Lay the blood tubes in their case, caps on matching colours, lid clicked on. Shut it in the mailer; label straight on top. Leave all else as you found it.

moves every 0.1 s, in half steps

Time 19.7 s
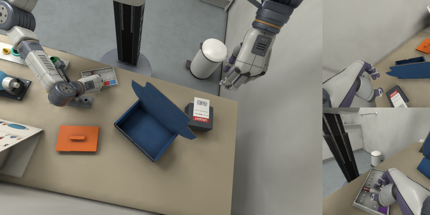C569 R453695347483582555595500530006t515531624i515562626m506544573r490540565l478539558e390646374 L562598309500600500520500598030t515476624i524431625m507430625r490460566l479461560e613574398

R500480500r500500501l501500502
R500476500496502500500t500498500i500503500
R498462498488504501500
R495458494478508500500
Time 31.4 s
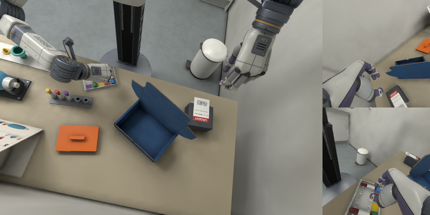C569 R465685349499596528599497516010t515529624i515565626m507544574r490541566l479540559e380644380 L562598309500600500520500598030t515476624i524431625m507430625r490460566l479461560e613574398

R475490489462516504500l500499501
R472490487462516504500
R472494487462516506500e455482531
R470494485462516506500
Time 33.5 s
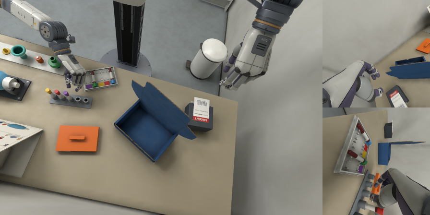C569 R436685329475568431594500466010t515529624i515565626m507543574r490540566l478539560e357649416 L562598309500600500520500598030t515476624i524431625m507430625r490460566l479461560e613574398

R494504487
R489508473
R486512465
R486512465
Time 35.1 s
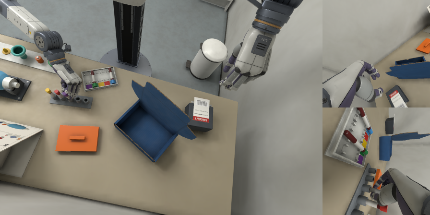C569 R432689320475568431594500466002t515534624i516558625m507544574r490540566l478539560e358648412 L562598309500600500520500598030t515476624i524431625m507430625r490460566l479461560e613574398

hold
Ri501493498m500500497r500500497l501501497
Rm500500497r500500497l501501497
Rm500500497
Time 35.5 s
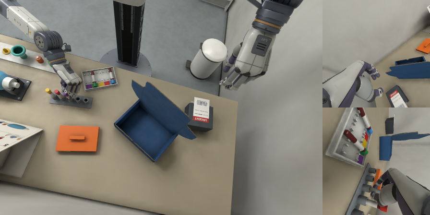C569 R432689320475568431594500466001t515534624i516558625m507544570r490540562l479540556e358648412 L562598309500600500520500598030t515476624i524431625m507430625r490460566l479461560e613574398

Ri501492498m500500497r500500497l500500498
R500488500
R500466500m500500497r500501497l500500498
R500450500
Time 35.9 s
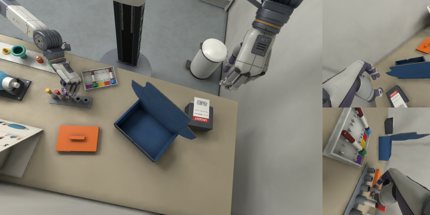C569 R432686320475568431594500466001t515534624i516558626m507544566r490540559l479540553e357647412 L562598309500600500520500598030t515476624i524431625m507430625r490460566l479461560e613574398

R500448500m500500497l500501498
R505456511504500502500r499501499
R514468533508498503500
R519482546519496504500m500501499r500501499l500501499
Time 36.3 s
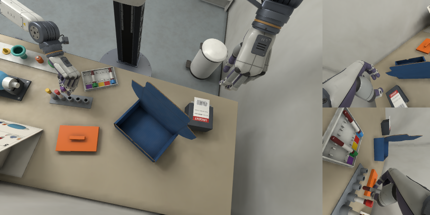C569 R433677323475570433594502467001t515534624i516558626m507544564r490541557l478541551e356643410 L562598309500600500520500598030t515476624i524431625m507430625r490460566l479461560e613574398

R521498544530494503500
R520508534539494504500
R520514530543492505500r499501499
R515514528543492505500
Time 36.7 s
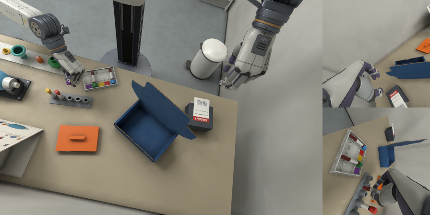C569 R437679331475582449595512472002t515534624i516558626m507545563r490542556l478541551e356640404 L562598309500600500520500598030t515476624i524431625m507430625r490460566l479461560e613574398

R518514530543492505500
R518514530543492505500
R520514530543492503500
R517516528543492503500
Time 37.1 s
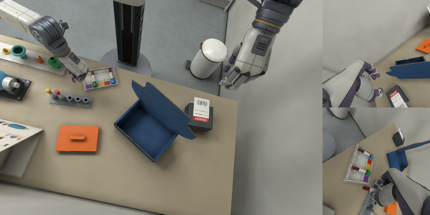C569 R440682338474593473596522483002t515534624i516558626m507545563r489543556l478542551e360638395 L562598309500600500520500598030t515476624i524431625m507430625r490460566l479461560e613574398

R517516528541494505500
R515516524541492505500
R515516522543492503500
R514514517542492501500
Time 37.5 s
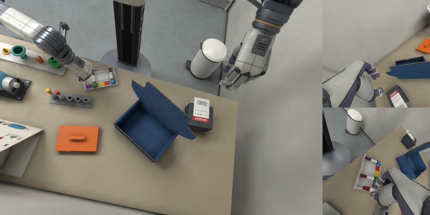C569 R443685344471596499596528495002t515534624i516558626m507545563r489543556l478542551e366638388 L562598309500600500520500598030t515476624i524431625m507430625r490460566l479461560e613574398

R513514511542492501500
R509514507540492501500
R506514503542492499500
R506512497540492497500
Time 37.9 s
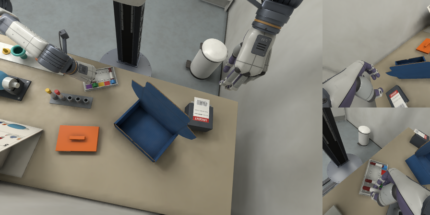C569 R445688347470592524595529508002t515534624i516558626m507545563r489543556l478542551e373639381 L562598309500600500520500598030t515476624i524431625m507430625r490460566l479461560e613574398

R505512491542492497500
R503512490542492497500
R503512488542492497500
R503512488540492497500
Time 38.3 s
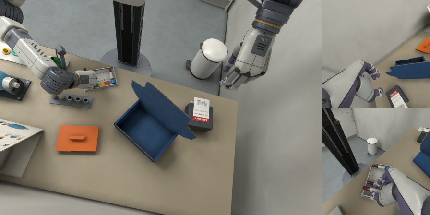C569 R446690346470583548595523521002t515534624i516558626m507545563r489543556l478542551e383641375 L562598309500600500520500598030t515476624i524431625m507430625r490460566l479461560e613574398

R503512488538492498500
R501508492528494497500
R502504496514496498500
hold
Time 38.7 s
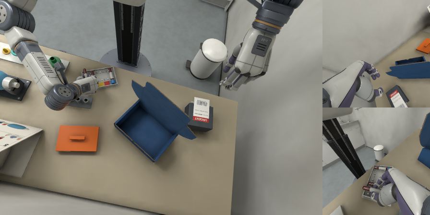C569 R446691345469572562594516529002t515534624i516558626m507545563r489543556l478542551e392642371 L562598309500600500520500598030t515476624i524431625m507430625r490460566l479461560e613574398

hold
hold
hold
R500512500
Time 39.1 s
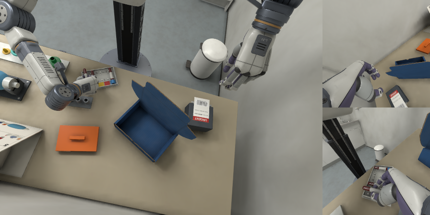C569 R446691345468572561594516529002t515534624i516558626m507545563r489543556l478542551e393642370 L562598309500600500520500598030t515476624i524431625m507430625r490460566l479461560e613574398

R500524500
R500530502500500498500
R500526500
R500518500
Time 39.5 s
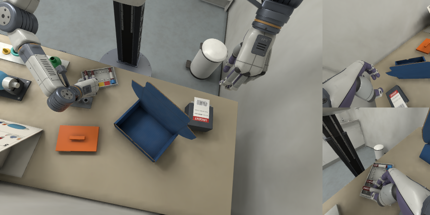C569 R446696345469573561594515529002t515535624i516558626m507545563r489543556l478542551e394644371 L562598309500600500520500598030t515476624i524431625m507430625r490460566l479461560e613574398

Rt500506499i501494498
Rt499502499i500498499
Rt500499500i500501500
Rt500497500i500503500
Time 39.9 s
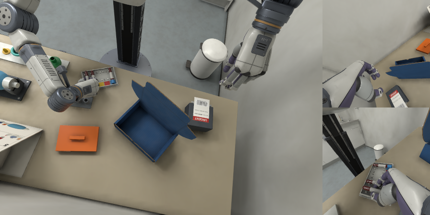C569 R446696345469573561594515529003t516534624i516559626m507545563r489542556l478542551e394644371 L562598309500600500520500598030t515476624i524431625m507430625r490460566l479461560e613574398

hold
R498502500
Rt499497500
Ri499503500
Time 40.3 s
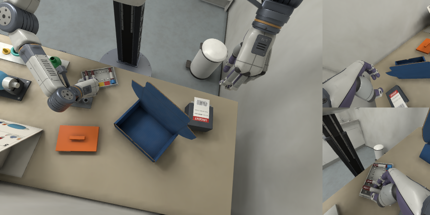C569 R446696345469573561594515529004t516533623i516559625m507545563r489542556l478542551e394644371 L562598309500600500520500598030t515476624i524431625m507430625r490460566l479461560e613574398

Rt499496501
hold
Ri499504501
Rt498495501
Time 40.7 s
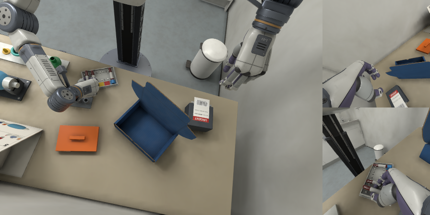C569 R446696345469573561594515529004t516533624i516559625m507545563r489542556l478542551e394644371 L562598309500600500520500598030t515476624i524431625m507430625r490460566l479461560e613574398

Ri498505502
hold
Rt498494501
Ri499505501
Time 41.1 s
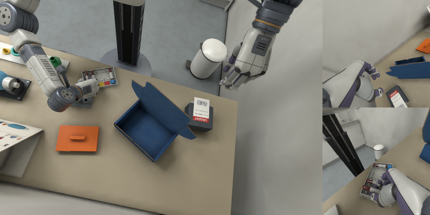C569 R446696345469573561594515529004t516533624i516560626m507545563r489542556l478542551e394644371 L562598309500600500520500598030t515476624i524431625m507430625r490460566l479461560e613574398

Rt498493501
R498502500i499506500
R498494500t498493501e494492497
R498484500t498492502
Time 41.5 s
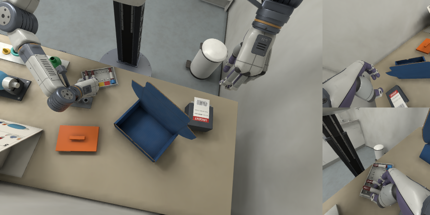C569 R446696345469573561594516529010t515529624i515562625m507545563r489542556l478542551e394644371 L562598309500600500520500598030t515476624i524431625m507430625r490460566l479461560e613574398

R500480500t498494501
R500478500498500500500t501501500i500503500m500500502r500499502l500499501
R498468498492502501500t501504500i500500499r501497503
R496458496482506502500t501503500i500499500m500499507r500499506l500499504
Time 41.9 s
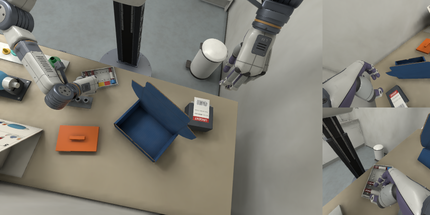C569 R446690345469575559594517528012t515528625i515566625m507545565r490540558l478541552e391642371 L562598309500600500520500598030t515476624i524431625m507430625r490460566l479461560e613574398

R491464495472510503500i500498500m499499504r500499504
R489478493464512504500m499499506r500500503l501499506
R487486493460512505500m499500505r500500502
R489486493460512503500m500500505r500500502l501499504
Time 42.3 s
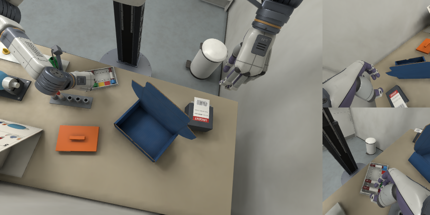C569 R444686343471586541596525516010t515529625i515565626m506543572r490540563l478539558e381639375 L562598309500600500520500598030t515476624i524431625m507430625r490460566l479461560e613574398

R489488495460514503500m500500502r500500502
R489490495460514503500m500500501r500500502
R487490495458514505500r500500502
R487490493458512505500r500500502
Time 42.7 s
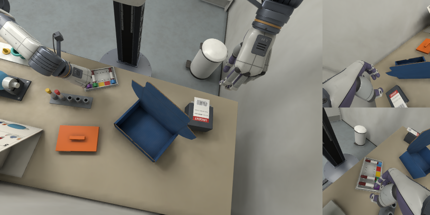C569 R442684341472594519596529499010t515529625i515565626m506543574r490540565l479539559e372637381 L562598309500600500520500598030t515476624i524431625m507430625r490460566l479461560e613574398

R487490493460512505500e459486533
R489492493460512505500
R487496493458514505500
R487498495458514503500
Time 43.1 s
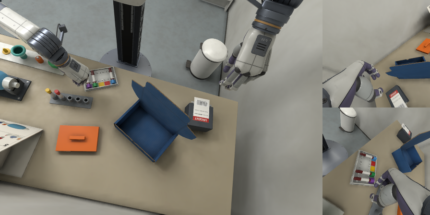C569 R439683339470595495594529483010t515529625i515565626m506543574r490540566l479539559e364635387 L562598309500600500520500598030t515476624i524431625m507430625r490460566l479461560e613574398

R487500493460512503500
R487500491460512505500
R487504491460512505500
R485506490458514505500
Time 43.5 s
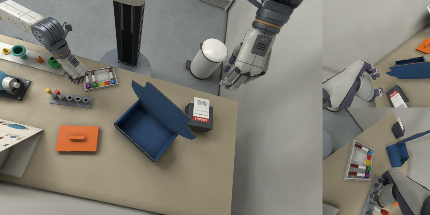C569 R437683336467590472592524468010t515529625i515565626m506543574r490540566l479539559e360637395 L562598309500600500520500598030t515476624i524431625m507430625r490460566l479461560e613574398

R485508490458512505500
R485508490458512505500
R485510490458512505500
R485512488458514505500
